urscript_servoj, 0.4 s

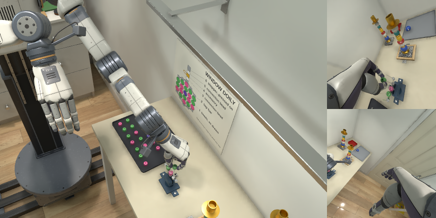R joints 102 2 -81 73 -116 90 -111, 618 91 494, 0 0 -100, 100 0 0, 96, tips 15 -12 123, 21 106 124, 4 106 125, -13 107 122, -28 104 102. L joints 46 17 -14 55 -5 -73 49, 722 385 168, 0 0 -100, -70 -72 0, 5, tips 15 -33 124, 16 -60 126, 7 -45 63, -11 -42 56, -22 -42 51. Torso joints 846. Camera 1181 33 1095, -57 35 -74, 47 88 6
servoj([1.7767, 0.0343, -1.4168, 1.2725, -2.0298, 1.5642, -1.9360]) # right
rq_move(0) # right
set_thumb([0.015, -0.012, 0.123]) # right
set_index([0.021, 0.106, 0.124]) # right
set_middle([0.004, 0.106, 0.125]) # right
set_ring([-0.013, 0.107, 0.122]) # right
set_little([-0.028, 0.104, 0.102]) # right
servoj([0.8052, 0.3006, -0.2494, 0.9552, -0.0837, -1.2785, 0.8595]) # left
rq_move(243) # left
set_thumb([0.015, -0.033, 0.124]) # left
set_index([0.016, -0.060, 0.126]) # left
set_middle([0.007, -0.045, 0.063]) # left
set_ring([-0.011, -0.042, 0.056]) # left
set_little([-0.022, -0.042, 0.051]) # left
set_torso([0.846])

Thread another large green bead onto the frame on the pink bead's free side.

servoj([0.7985, 0.2916, -0.2525, 0.9055, -0.0940, -1.2261, 0.8752]) # left
rq_move(255) # left
set_thumb([0.016, -0.044, 0.121]) # left
set_index([0.018, -0.049, 0.122]) # left
